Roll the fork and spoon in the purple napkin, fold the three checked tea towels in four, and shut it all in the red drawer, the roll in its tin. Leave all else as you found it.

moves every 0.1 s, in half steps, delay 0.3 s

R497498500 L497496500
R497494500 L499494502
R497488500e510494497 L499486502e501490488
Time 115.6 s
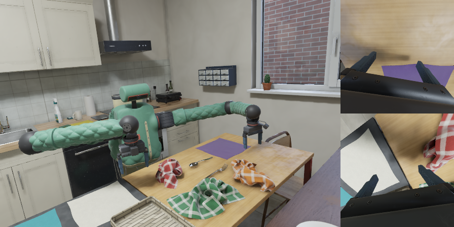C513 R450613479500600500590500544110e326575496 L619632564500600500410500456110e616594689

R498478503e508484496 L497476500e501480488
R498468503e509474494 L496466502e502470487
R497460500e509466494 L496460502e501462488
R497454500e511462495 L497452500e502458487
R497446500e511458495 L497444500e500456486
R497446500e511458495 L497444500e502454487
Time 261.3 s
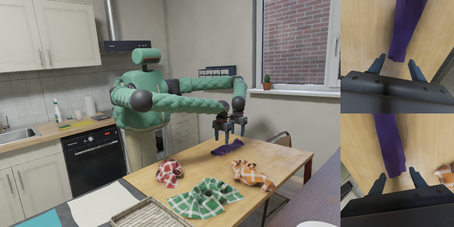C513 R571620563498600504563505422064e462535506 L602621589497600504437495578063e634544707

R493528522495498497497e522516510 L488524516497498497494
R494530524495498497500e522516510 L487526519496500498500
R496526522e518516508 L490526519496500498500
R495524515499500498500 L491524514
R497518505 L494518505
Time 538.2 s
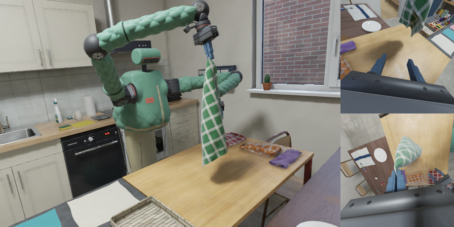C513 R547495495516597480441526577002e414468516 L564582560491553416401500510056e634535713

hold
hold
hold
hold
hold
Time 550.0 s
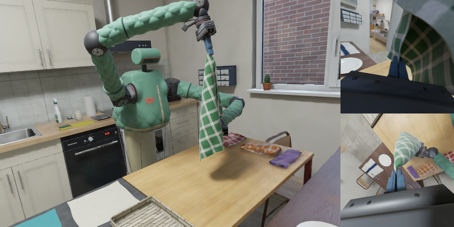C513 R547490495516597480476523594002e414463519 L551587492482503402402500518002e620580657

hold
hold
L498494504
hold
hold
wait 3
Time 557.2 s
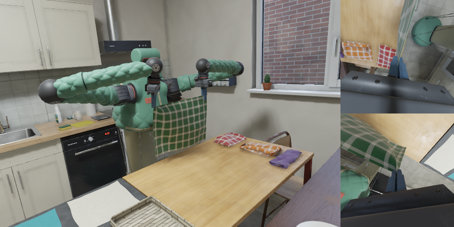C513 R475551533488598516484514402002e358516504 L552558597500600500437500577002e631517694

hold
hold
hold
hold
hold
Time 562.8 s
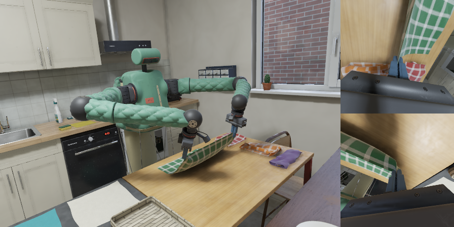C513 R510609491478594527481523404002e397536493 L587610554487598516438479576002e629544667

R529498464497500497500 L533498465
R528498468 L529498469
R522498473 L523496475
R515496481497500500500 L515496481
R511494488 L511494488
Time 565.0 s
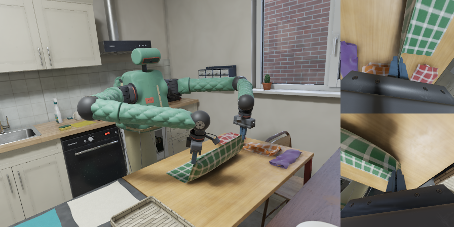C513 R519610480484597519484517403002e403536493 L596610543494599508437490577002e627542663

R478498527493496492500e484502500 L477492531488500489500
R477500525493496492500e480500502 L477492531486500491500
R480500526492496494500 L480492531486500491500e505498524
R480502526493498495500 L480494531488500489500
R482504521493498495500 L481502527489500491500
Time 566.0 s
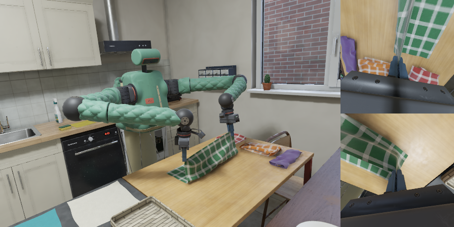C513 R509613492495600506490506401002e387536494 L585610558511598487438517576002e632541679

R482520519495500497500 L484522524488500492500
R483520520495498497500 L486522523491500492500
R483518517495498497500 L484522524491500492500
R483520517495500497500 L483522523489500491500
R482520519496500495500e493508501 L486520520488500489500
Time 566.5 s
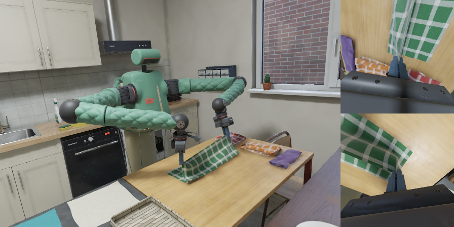C513 R505619497498600503490502401002e382539495 L580617563519595477440530574002e633545684

R480520520498500494500 L486520520485500489500
R480518520499500493500 L486520520484500488500
R483518520 L487518522485500486500
R482518519499500496500 L487518522485500486500
R483518520498500494500 L487518522485500489500
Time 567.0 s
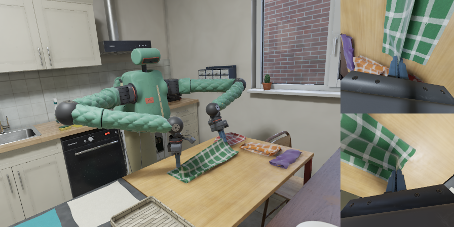C513 R502625501502600499491500400002e377541496 L577623567526591469442540571002e633550687

R482518519499500493500 L486518520485500489500e498522504
R482518519499500493500 L486518520484500488500
R480516523498500494500 L487518519482500486500
R479516524498502494500 L489516518484500488500
R482514521499500496500 L490512516487498488500
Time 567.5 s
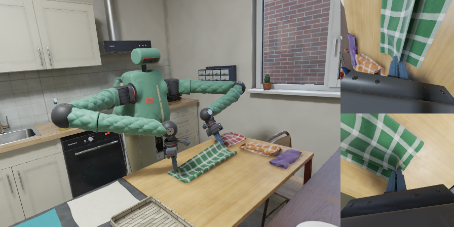C513 R497631506508600499490500400002e370544497 L573629572536582456448557564002e633556690

R485510516499500496500 L492510515488498489500
R488506513 L495508512491500492500
R491504511499500498500 L497504508492500494500
R494502505 L498500507
hold
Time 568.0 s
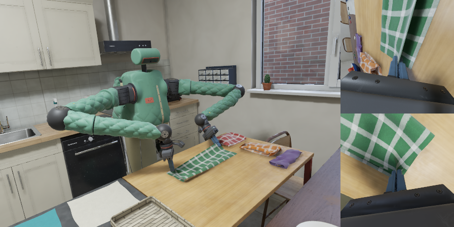C513 R493635511514599498490500400002e364547499 L570634576545571446455570555002e632563691

hold
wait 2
R498496504498500501510 L504494502500500500510
R498494504498500501520 L504492499500500500515
R500494503 L504490499
R501494504500500500522 L502490499500500500509
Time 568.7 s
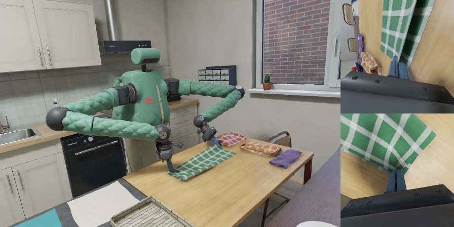C513 R492637512515599498490500400002e362548500 L569635577546568444457573553002e632565691

L503490497
R501494504500500500508 L502492496
R500492503 L502494499
R497488500 L500494503497500500505
R494476500 L494490511
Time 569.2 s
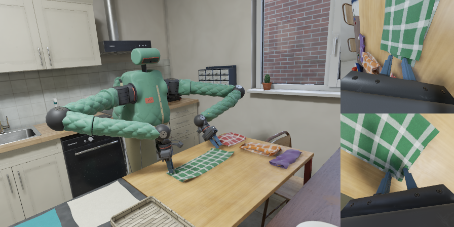C513 R492636513515599498490500401034e363548500 L570634576546569444457573553026e632564691

R493464504e500484500 L485486519500500500500e502490496
R491458505 L483482523e500488494
R491458502500500500504 L483480523500500500505e499496498
R491460502 L483482523
R495462504 L483482520500498503504
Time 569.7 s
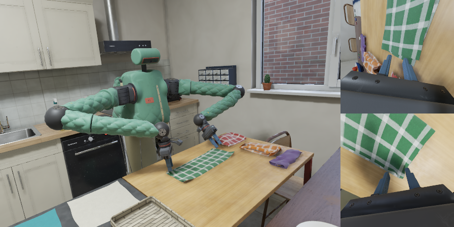C513 R491632513515599498490500401042e361546500 L569632577546568443457573553031e632563691

R511470498501508504500 L484480509501490510500
R530476492502516509504 L485478498503482519504
R540480488504518510500 L485478492504480523500
R542480487505520509500 L485478492505478524504
R539480490505520509500 L483476493504478523500
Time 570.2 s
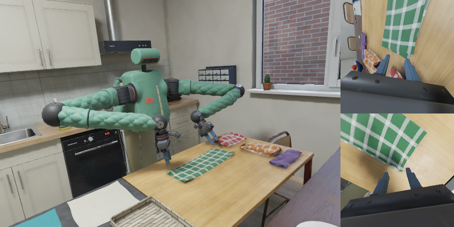C513 R489623513514599498489500401046e360542501 L565628581546569444455572552040e632562692

R537480491504518510505e566486484 L482476492504478523504
R537478491504518510500 L482474492504478523500
R539478490504520510500 L483474493504478523504
R542480490502520509500 L481478493505476524500
R542480490502520509505 L482478492504476526504e497502481
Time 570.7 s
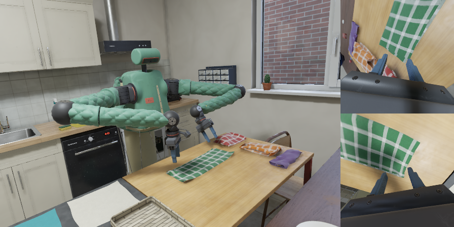C513 R500618509506600501472503404056e374539496 L560622579540580456432558544052e632562685

R539480490505520509500 L482476492503478524500e497496481
R539480493505518509500 L481474490504478523500e498504483
R538486504502516506500 L476484484503474519500e491516465
R540492515501514504504 L470494475499468514504e488522452
R540500521501514504500 L468500472498464513500e484524445
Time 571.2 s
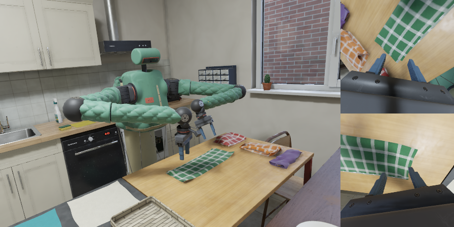C513 R511614505497600504454503411060e389537494 L556616576529590467412539529060e631561680

R543498521500512503500 L468498472499464511503e482522444
R543498521500512503500 L466498471499466511500e481524445
R541496520501514504505 L468498472498466513500e481522451
R541496523503514503500 L466498474499464514500e479526452
R541496523501512502500 L468498472498464513504
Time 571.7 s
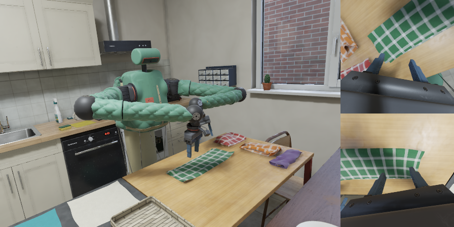C513 R523612508492599508441502419064e402536493 L548614569522595476403523499067e627565668

R541496523500512503500e556502504 L466498471499466511500
R541496523501514504504e558500505 L466498471499466511500
R543496521501514504500 L465498472498466513500
R543498521500512503500 L466500474498466513505
R543496521501512502500 L469496471498466513500
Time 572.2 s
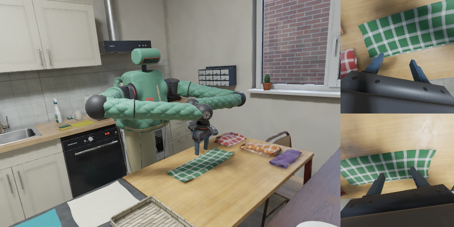C513 R534612513490599510432501427069e415535493 L539614561518597482406512468071e622571655

R538496522501512502500 L469498474499468511500
R523496514501508502500 L480498486499480508500
R508496506500502500503 L492496497
hold
hold
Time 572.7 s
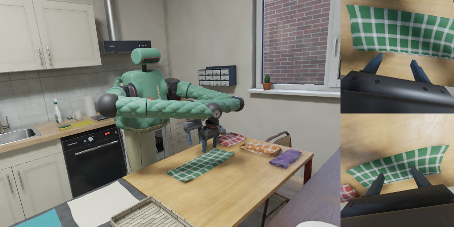C513 R545612518489599513423500436073e427535495 L530615553512598487421501439076e615578644

hold
hold
R500498503
hold
hold
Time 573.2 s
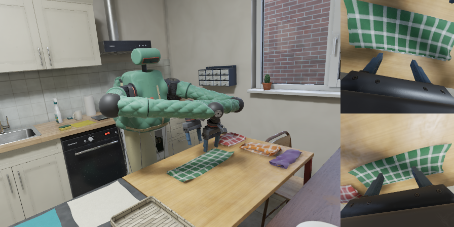C513 R547612518489599513423500437076e429535495 L529614552511599486422500437076e614579644

R498504504 L499504498
R498514507 L498512494
R498522510 L498518491
R498526510 L498522489
R498534513 L500530484
R495542515 L498538480499500498500
R496546517 L497540479e488518489
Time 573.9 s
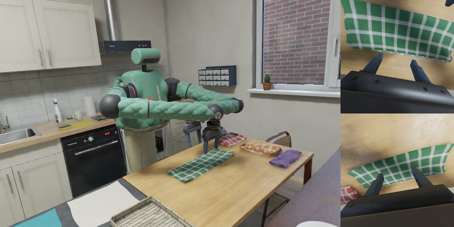C513 R546615519489599513423500437076e429537495 L529617550511599487422500437076e614580643

R495546515 L497540479e487516488
R495546515500502500500 L498538480e488516489
R496544514 L497538481
R499532511 L498528489
R500518506e517514504 L500518497
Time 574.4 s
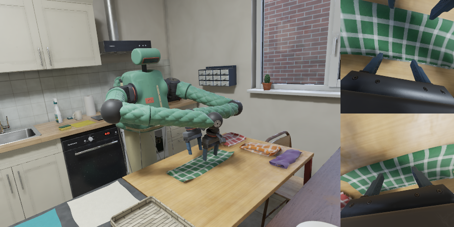C513 R545627522489598513423500437076e430543495 L529627545511598487422500437076e611584641

R500512503 L500512503
R500510503 L500510503
R500510503 L500510503
R501506502 L501508502
R498504501 L500506503
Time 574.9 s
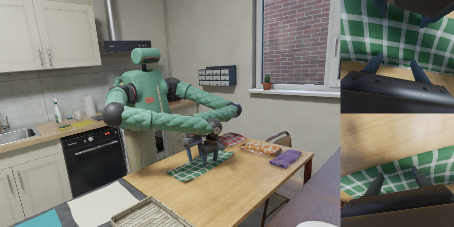C513 R545635524489598514422500437076e431546495 L528635542511598486422500437076e609587640

R498502501 L500502503
R500500503
L500498503
hold
hold
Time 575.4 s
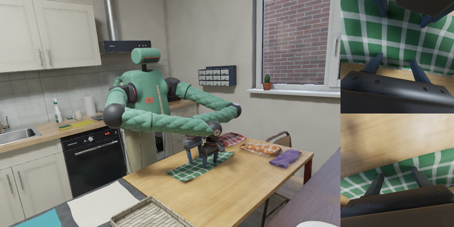C513 R545638524489598514422500437076e431548495 L528638542511598486422500437076e609589640

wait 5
R501498504 L500498503
R501502504 L500502503
R500504503 L501504502
R498504504 L501504502
R498504504 L501506502
hold
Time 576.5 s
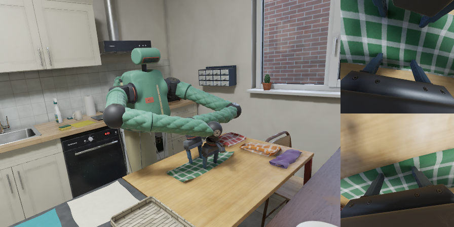C513 R545638524489598514422500437076e431548495 L528638542511598486422500437076e609589640

R500504503500500500493 L501504502500500500494
hold
hold
L500504503500500500497
hold
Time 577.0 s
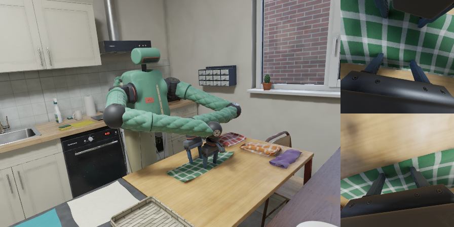C513 R545638524489599513422500437070e431548496 L528638542511598486422500437073e609589640

hold
R498504501501500502494 L500504503500500500496
hold
hold
hold
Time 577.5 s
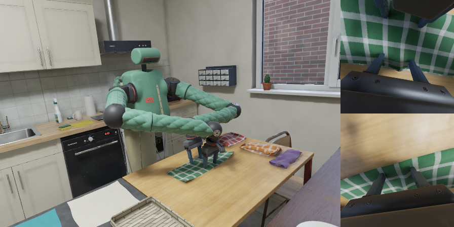C513 R545638524489599513422500437070e431548496 L528638542511598486422500437068e609589640

R498502504500500500494 L500502503500500500494
hold
L500504503
hold
R500504503500500500494 L500504503500500500493
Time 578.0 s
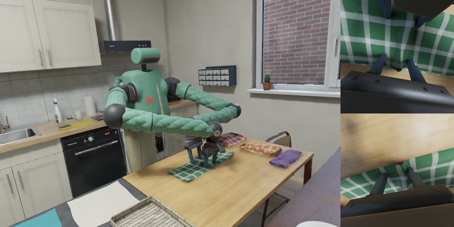C513 R545638524489598514422500437058e432549496 L528638542511598486422500437058e609589640

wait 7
R498502501
hold
hold
R498504504
hold
hold
hold
hold
R498502501
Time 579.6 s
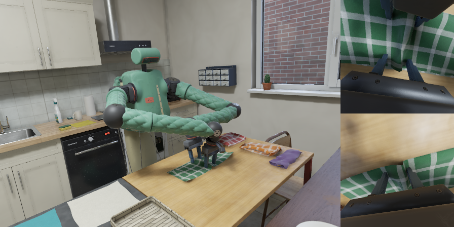C513 R545638524489598514422500437052e431549496 L528638542511598486422500437052e609589640

hold
R500504503
hold
hold
hold
hold
hold
hold
hold
hold
hold
hold
hold
hold
R498502501
hold
R500504503
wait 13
R498502501
hold
R500504503
R498504504500500500494 L500504503500500497494
hold
L500504503500500500500
R498502501500500500497 L500504503
hold
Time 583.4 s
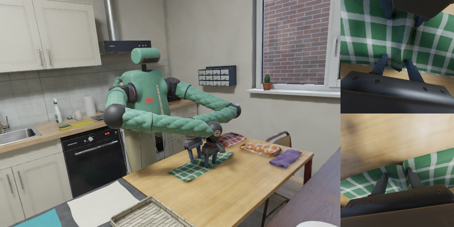C513 R545638524489598514422500437048e431549496 L528638542512598486422500437051e608589640

R500504503
R500504503500500500496 L500504503500500500494
hold
hold
hold
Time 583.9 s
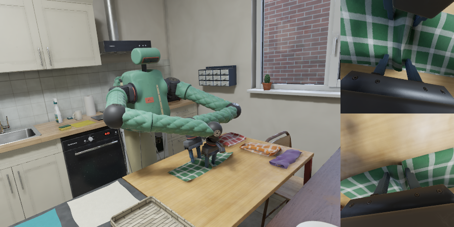C513 R545638524489598514422500437040e431549496 L528638542511598486422500437040e608589640

R498504501500500500494 L500504503500500500494
hold
L501504502500500500497
hold
R498504504500500500494 L500504503502500499496
hold
